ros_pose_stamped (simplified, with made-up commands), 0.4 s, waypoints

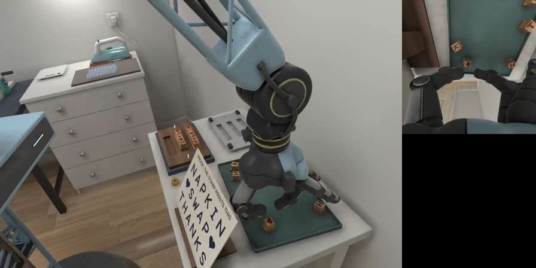R 707 -78 66, 4 0 -100, 98 18 4, 19, tips 0 -22 158, 30 124 157, 0 20 161, -30 124 158. Base. Camera 583 -401 502, 1 82 -57, 99 -9 -12
pose: {position: {x: 0.7074, y: -0.0779, z: 0.0664}, orientation: {x: 0.640, y: 0.768, z: 0.014, w: 0.014}}
gripper: {position: 0.0188}
thumb: {thumb_x: 0.0000, thumb_y: -0.0221, thumb_z: 0.1582}
index: {index_x: 0.0303, index_y: 0.1241, index_z: 0.1571}
middle: {middle_x: 0.0000, middle_y: 0.0200, middle_z: 0.1606}
ring: {ring_x: -0.0303, ring_y: 0.1239, ring_z: 0.1577}
base: {forward: 0.0000, left: 0.0000, turn_left: 0.000}

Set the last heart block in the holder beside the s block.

pose: {position: {x: 0.7068, y: -0.0823, z: 0.0542}, orientation: {x: 0.641, y: 0.767, z: 0.012, w: 0.015}}
gripper: {position: 0.0185}
thumb: {thumb_x: 0.0000, thumb_y: -0.0218, thumb_z: 0.1581}
index: {index_x: 0.0303, index_y: 0.1242, index_z: 0.1570}
middle: {middle_x: 0.0000, middle_y: 0.0207, middle_z: 0.1604}
ring: {ring_x: -0.0303, ring_y: 0.1247, ring_z: 0.1568}
base: {forward: -0.0001, left: 0.0000, turn_left: 0.000}
